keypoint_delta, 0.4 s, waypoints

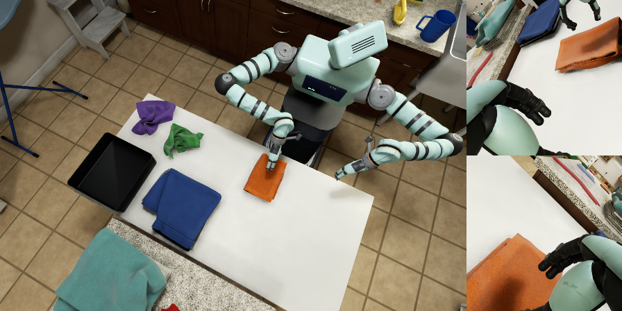R 192 1108 412, 6 99 -9, -44 -6 -90, 50, tips 13 8 105, 18 71 105, 4 71 105. L 466 1030 336, 0 100 -1, 92 0 39, 45, tips 12 -10 104, 18 -68 105, 4 -67 105. Base. Camera 2014, 1 93 37, 100 -1 0

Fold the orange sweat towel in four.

R504502515489497525483505517t500500500i500500500m500501500 L500500500495499497503499500t500500500i500500500m500500500 B500500500
